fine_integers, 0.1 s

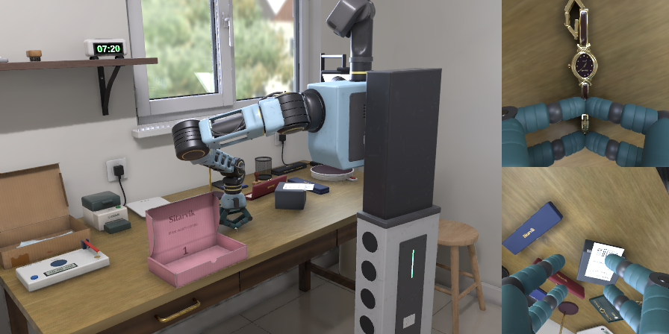R 424 -181 241, 17 14 -97, -87 50 -8, 39, tips 19 -28 131, 19 27 131, -19 28 131, -19 -28 131. L 381 255 -3, 1 0 -100, -23 -97 -1, 0, tips 19 6 108, 19 -7 108, -19 -7 108, -19 7 108. Base. Camera -914 927 584, 84 -48 -25, -51 -86 -3
42356,-18065,24121,-14746,25199,555,3929,1868,-2814,13121,1857,2734,13073,-1857,2780,13076,-1857,-2773,13104,38056,25451,-251,-31147,3710,-83,0,1857,620,10814,1857,-710,10801,-1857,-684,10828,-1857,668,10825,0,0,0

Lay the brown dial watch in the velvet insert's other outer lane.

42325,-18085,24135,-14742,25194,562,3978,1868,-2757,13116,1857,2771,13079,-1857,2816,13082,-1857,-2751,13127,38207,25447,1302,-31146,3709,-60,0,1857,445,10719,1857,-260,10551,-1857,-234,10578,-1857,218,10575,-4,-2,0
